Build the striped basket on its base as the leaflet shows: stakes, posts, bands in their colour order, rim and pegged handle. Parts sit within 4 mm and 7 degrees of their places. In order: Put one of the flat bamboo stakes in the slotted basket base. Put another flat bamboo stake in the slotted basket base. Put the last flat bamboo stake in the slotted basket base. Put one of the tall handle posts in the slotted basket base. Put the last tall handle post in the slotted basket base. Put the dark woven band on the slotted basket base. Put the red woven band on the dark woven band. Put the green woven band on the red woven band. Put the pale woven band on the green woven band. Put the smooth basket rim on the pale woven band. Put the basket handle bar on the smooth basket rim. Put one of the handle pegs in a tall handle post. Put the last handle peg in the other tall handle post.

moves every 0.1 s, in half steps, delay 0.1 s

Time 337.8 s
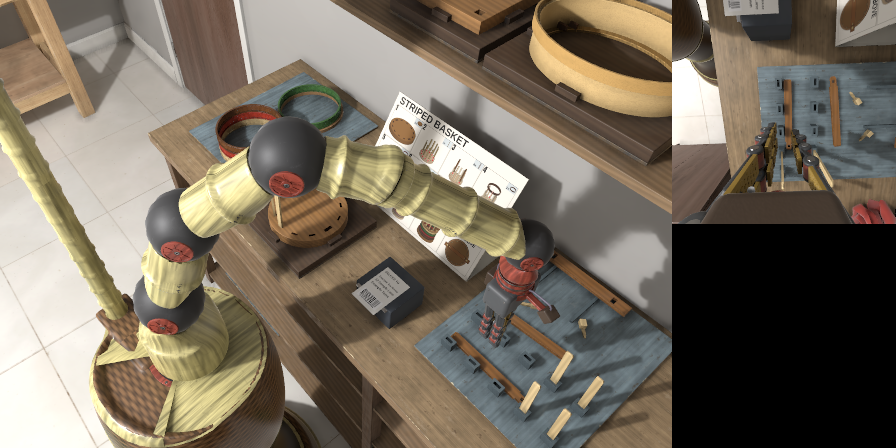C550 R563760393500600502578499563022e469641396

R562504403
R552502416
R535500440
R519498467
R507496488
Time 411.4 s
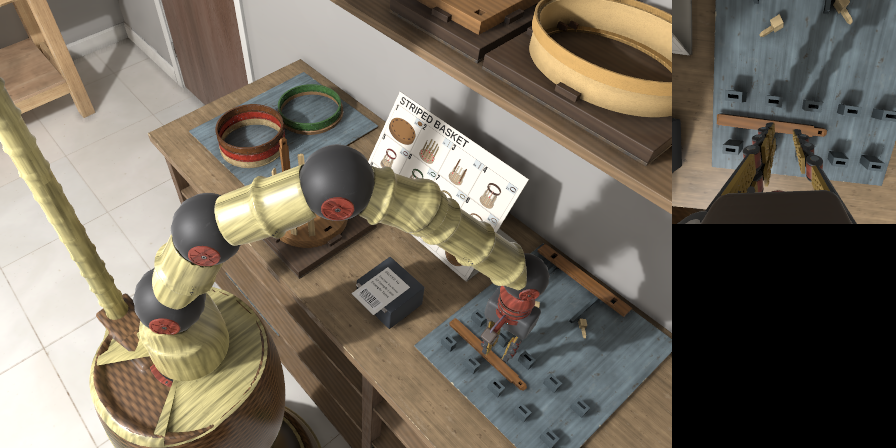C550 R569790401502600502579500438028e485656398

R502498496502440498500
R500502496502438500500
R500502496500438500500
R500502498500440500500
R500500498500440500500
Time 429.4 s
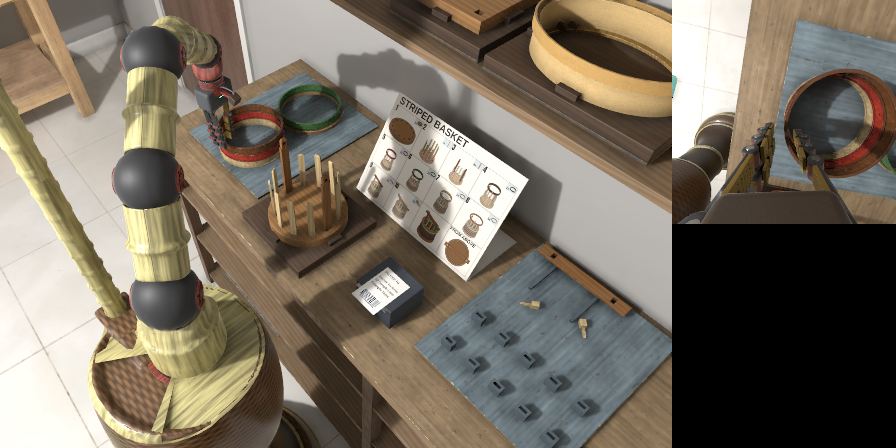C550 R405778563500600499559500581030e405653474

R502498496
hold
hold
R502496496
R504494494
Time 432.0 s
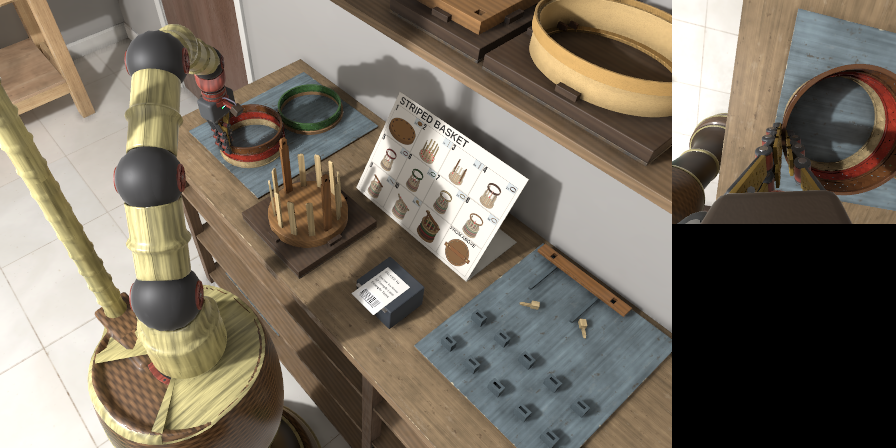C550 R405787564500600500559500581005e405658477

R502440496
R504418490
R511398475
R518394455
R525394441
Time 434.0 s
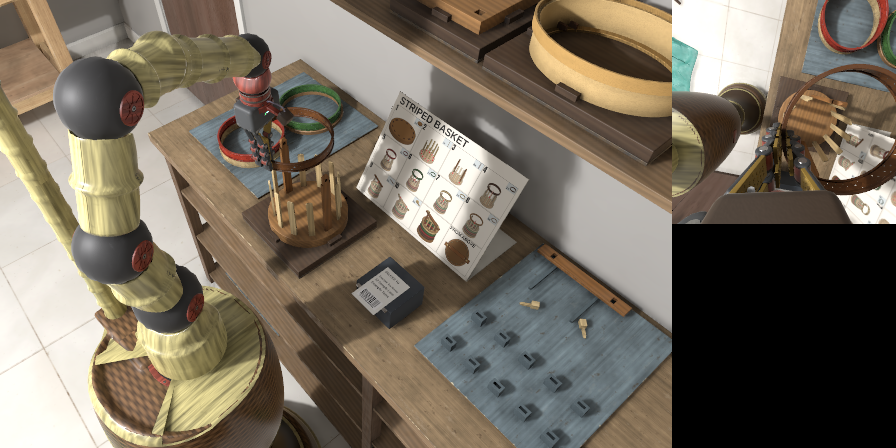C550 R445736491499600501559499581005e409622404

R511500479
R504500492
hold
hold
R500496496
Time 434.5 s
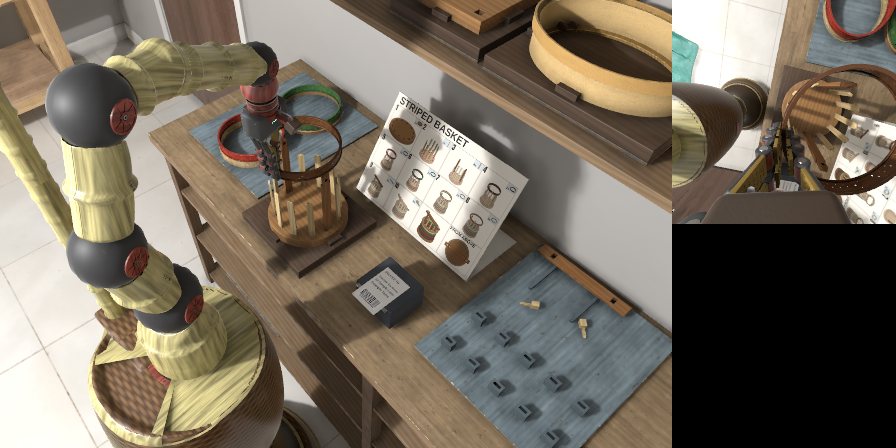C550 R448736486500600500559500581005e408622401

hold
R502500496
R506506496
R506514496
R504520498
R502528498
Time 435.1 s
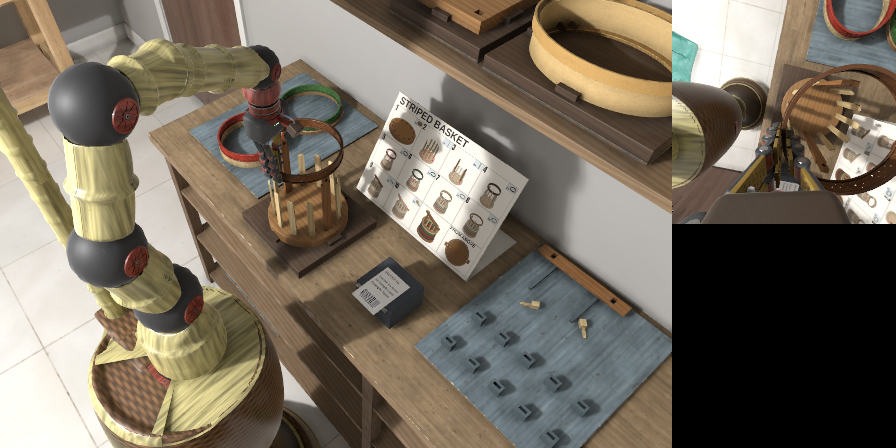C550 R449738486500600500559500581005e408622402

R500536496
R500548496
R500556498
R500556498
R500544496
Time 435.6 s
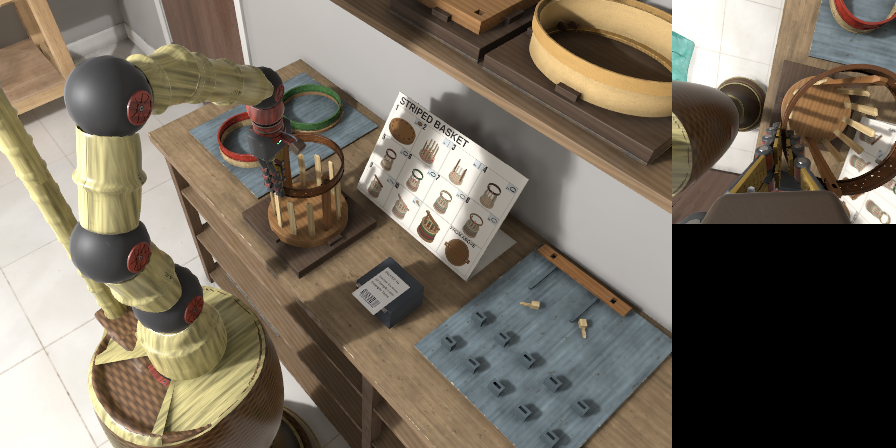C550 R450752486500600500559500581005e411624408

R500532494
R500524496
R500530498
R500546498
R500558498
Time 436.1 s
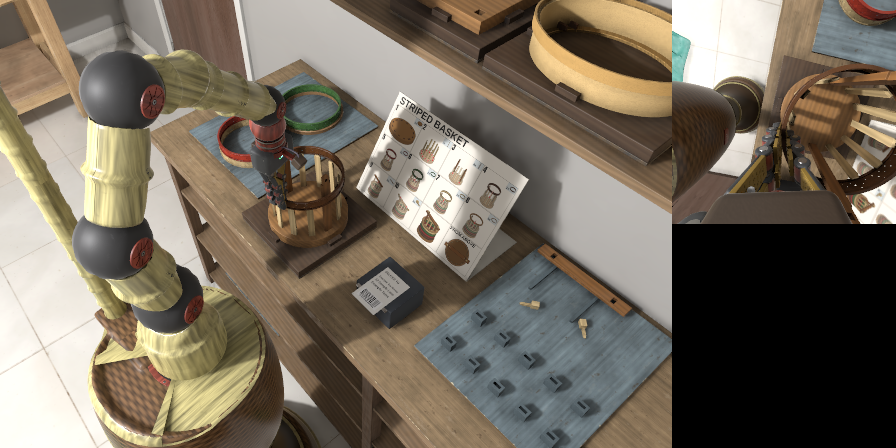C550 R450762486500600500559500581005e414625413

R500562498
R500564496
R500564496
R500558496
R500550498
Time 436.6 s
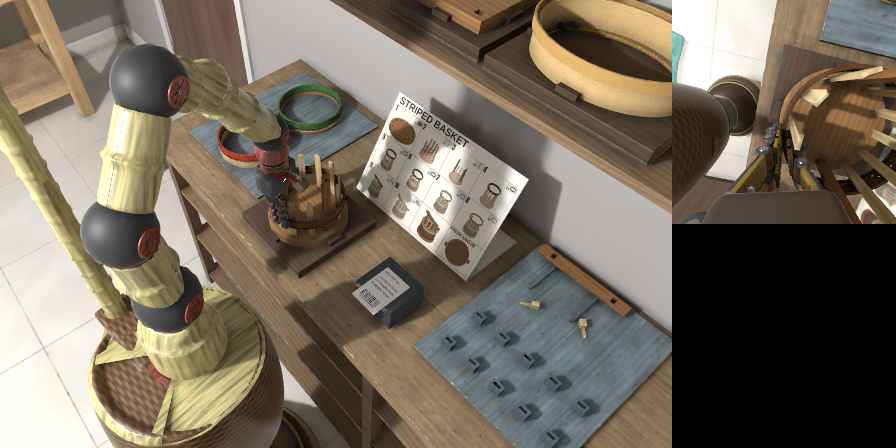C550 R450780486500600499559501581005e420630425

R500538498
R500524496
R500510496
hold
hold
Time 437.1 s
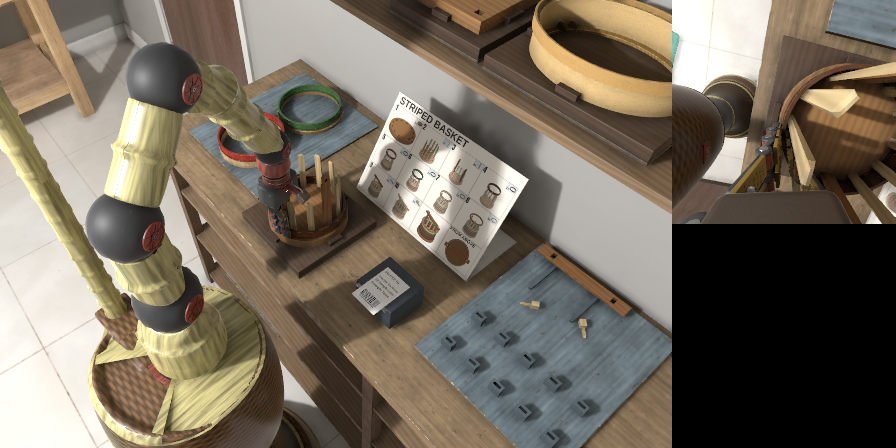C550 R450788486500600500559500581005e423634431

R500496498
hold
hold
hold
R500498498500500500516
hold
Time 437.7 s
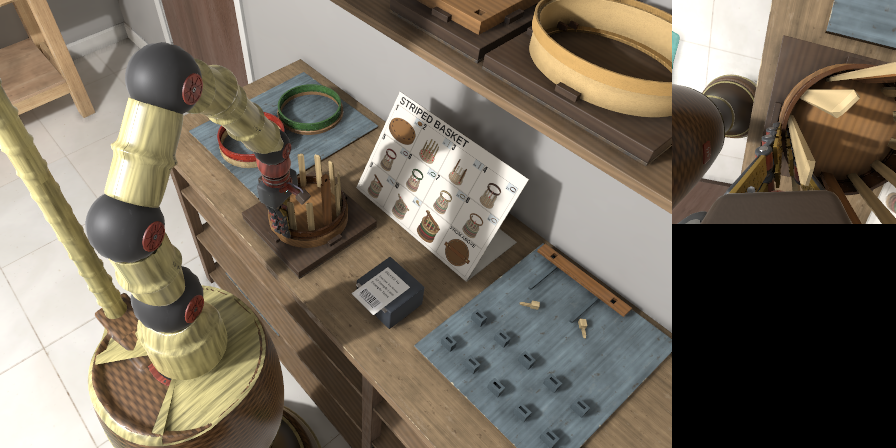C550 R450788486500600500559500581005e423634431

hold
hold
R500496496
hold
hold
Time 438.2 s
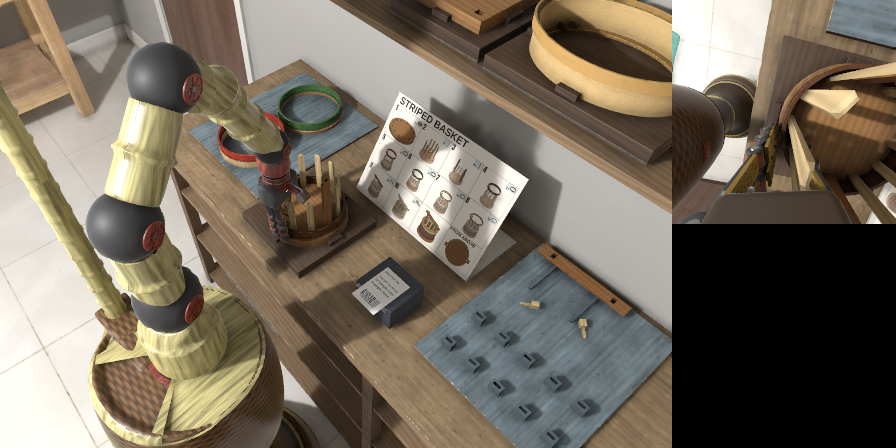C550 R450788486500600500559500581022e423634431

R500486498
R500470498
R500446496
R500424496
R500412498
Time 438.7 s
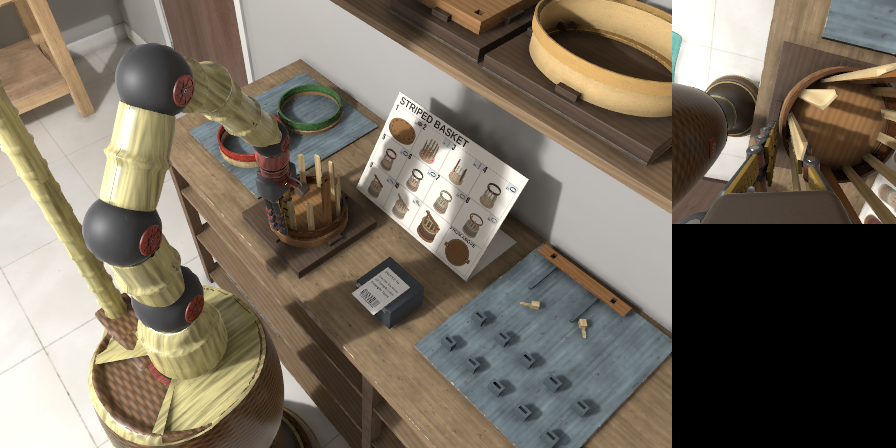C550 R450780486500600500559500581022e421632427

R500410498
R500410498
R500410500500500500508
R483430527
R463460564
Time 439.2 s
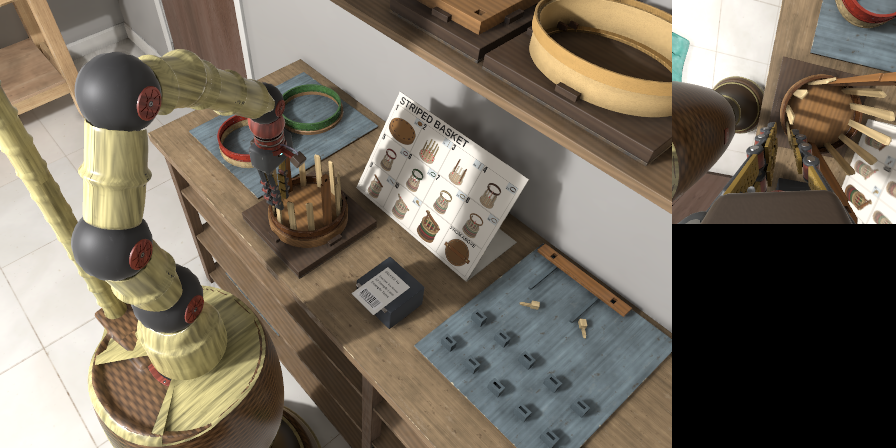C550 R449757487501600501559499581022e413625412

R448490592498500502500
R441510605
R437524607
R437530603
R438536601
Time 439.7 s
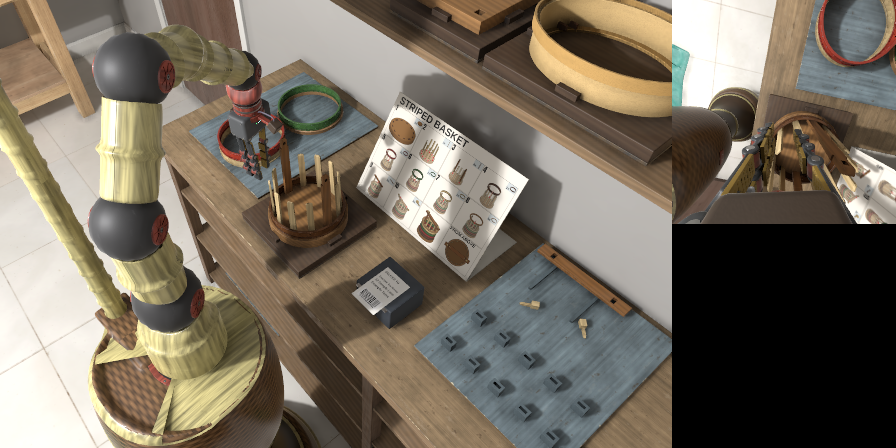C550 R434758513501600499559501581030e414628427

R438540601
R438544601
R439544603
R441544603
R440544601
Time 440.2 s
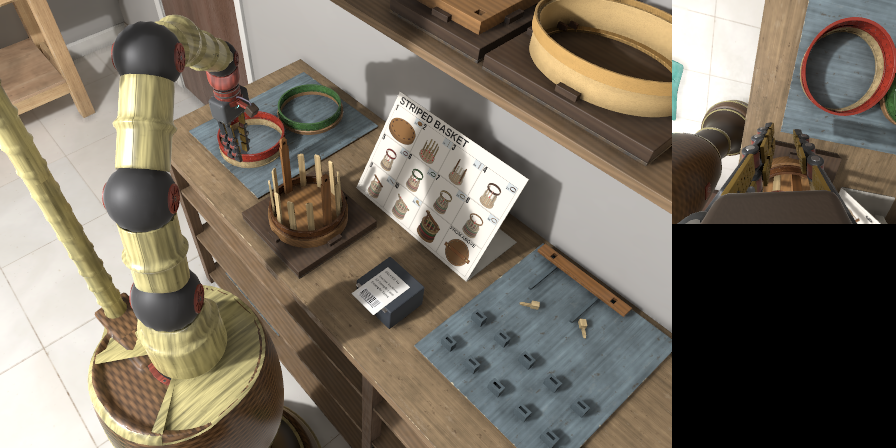C550 R418769541501600499559501581030e411639453

R444550593
R450556582
R465550558
R479538531
R490520510
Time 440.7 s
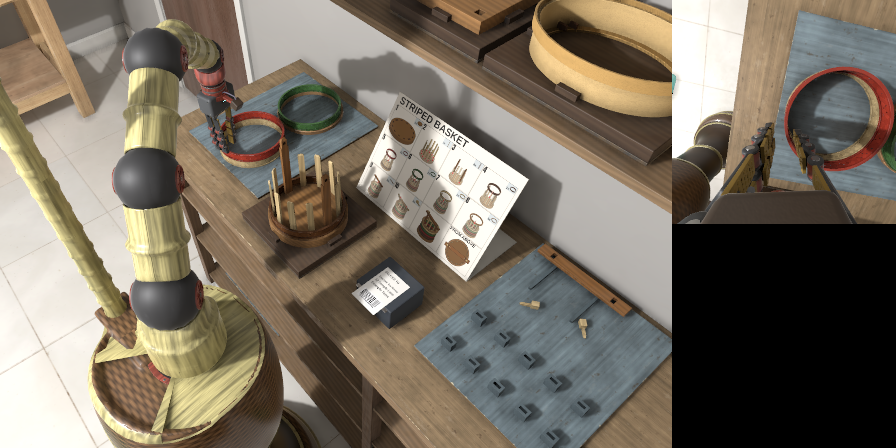C550 R405783563500600499559501581030e406655474

R498506502
hold
hold
hold
hold
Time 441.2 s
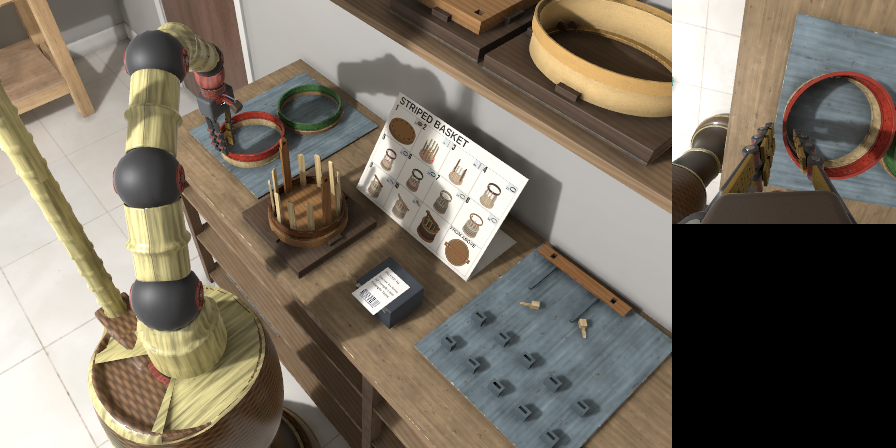C550 R405785564500600500559500581030e405657476

R502506494
R502516494
R502526496
R502528498
R502526496
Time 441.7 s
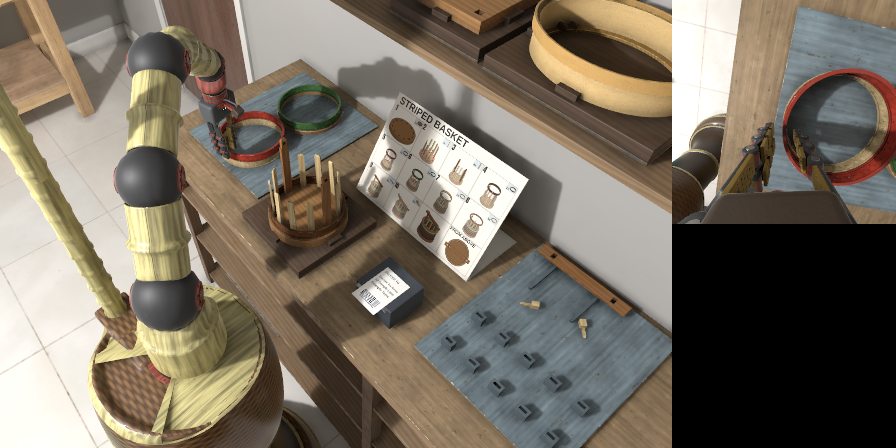C550 R405790564500600500559500581030e406658478

R500518496500500500470
R500508496
hold
hold
R500496498
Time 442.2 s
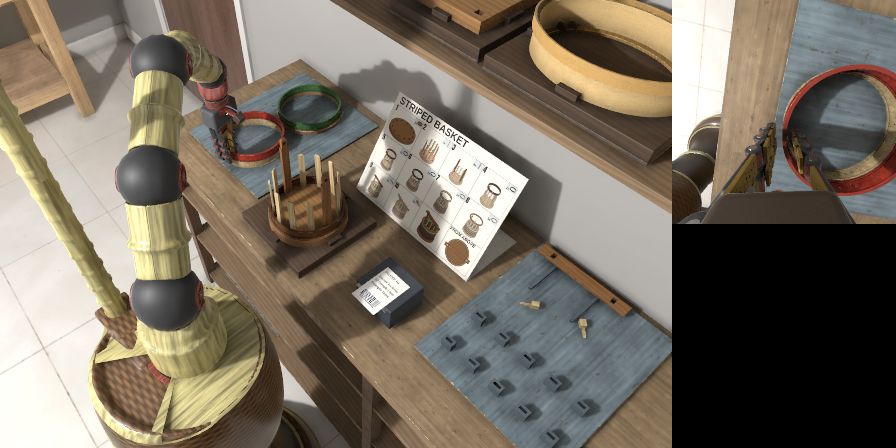C550 R405794563500600500559500581021e406661479

hold
hold
hold
R500494496
R500482496
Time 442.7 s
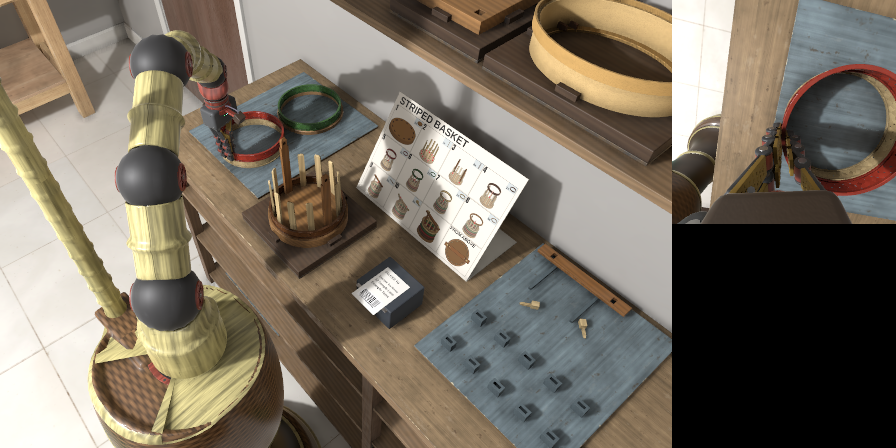C550 R405794564500600500559500581005e406661480

R500466498
R500438496
R504414490
R511394475
R518386459
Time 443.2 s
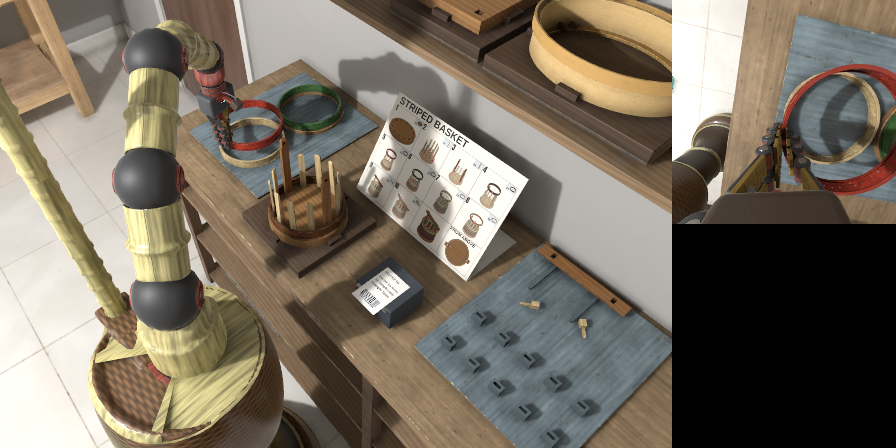C550 R406779562500600500559500581005e406655474

R523388443
R527392435
R531396433
R533398428
R538408420
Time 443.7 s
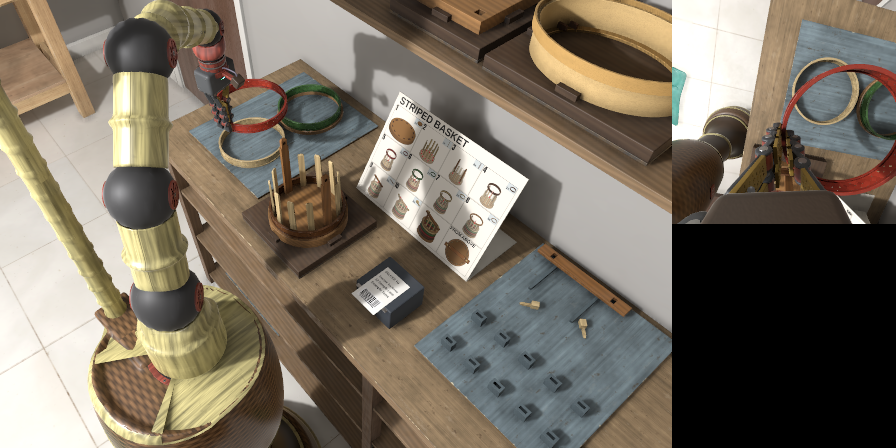C550 R413751547500600501559500581005e408637454

R546420412
R554442401
R559464395
R563484391
R565494391
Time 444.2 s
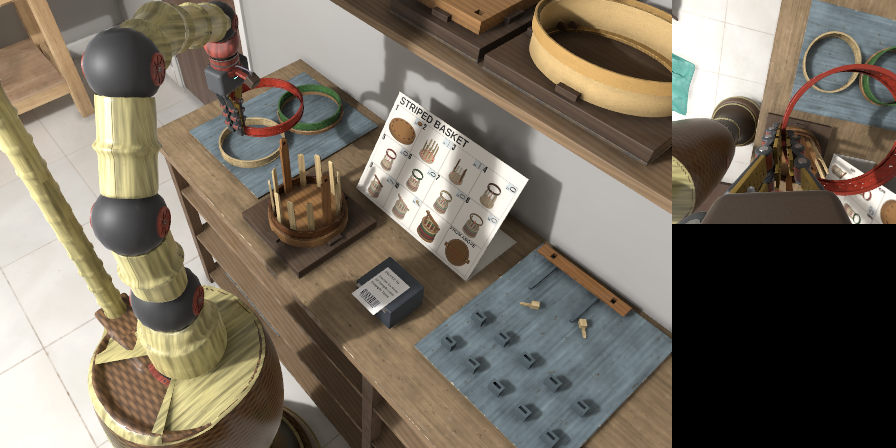C550 R427735522499600501559500581005e411626428

R567500391
R567500391
R563498397
R556498407
R541500430
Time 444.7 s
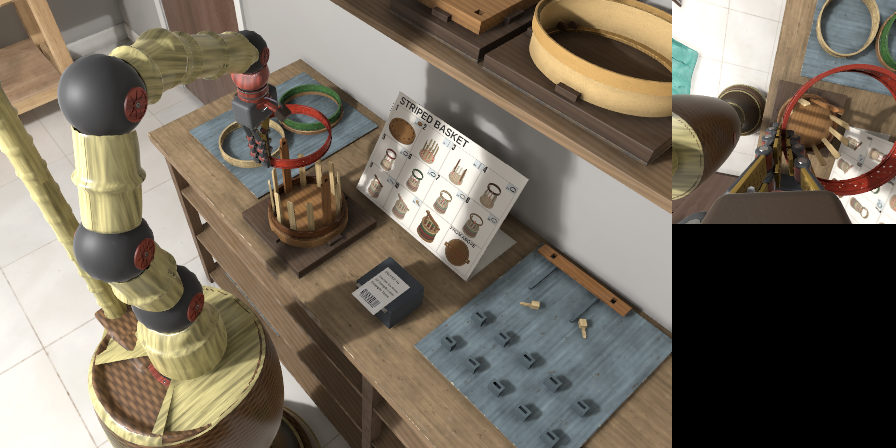C550 R444736494499600501559500581005e410622407

R526500455
R513500477
hold
hold
hold
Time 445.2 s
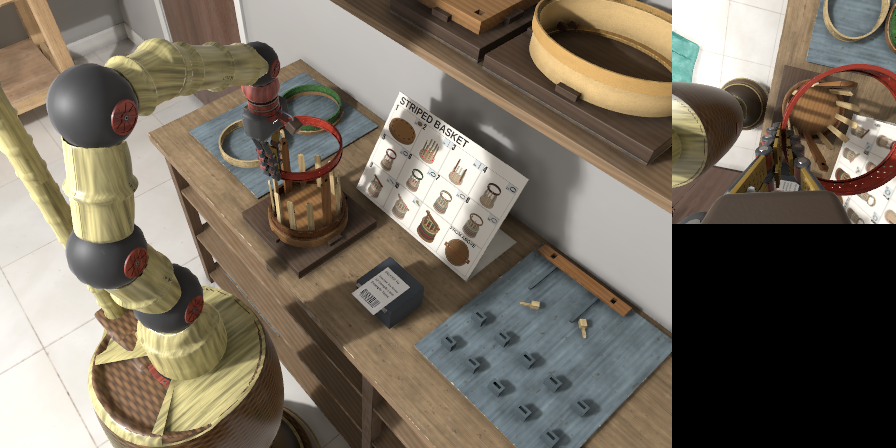C550 R449736486500600500559501581005e408622401

hold
hold
R502504498
R506512498
R504518498
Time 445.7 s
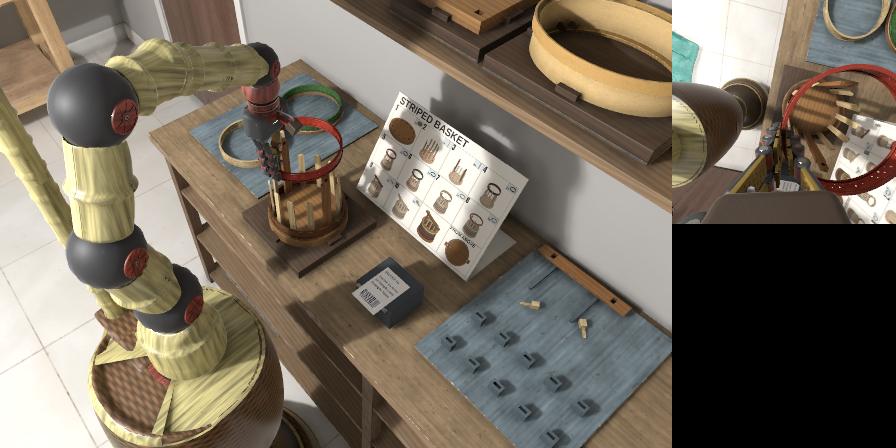C550 R449738486500600499559501581005e409622402

R502522496
R500534496502500498500
R500546496
R500558496
R500560498
